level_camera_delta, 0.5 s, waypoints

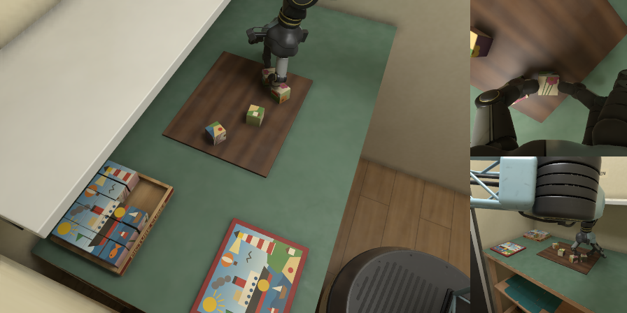R 108 689 734, -18 98 1, -18 -4 98, 32, tips 0 -29 158, 30 125 157, 0 26 161, -30 121 160. Camera 738, 1 84 54, 100 -1 0

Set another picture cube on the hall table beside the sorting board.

R500502501501499501485t500501499i500492506m500497498r500496503
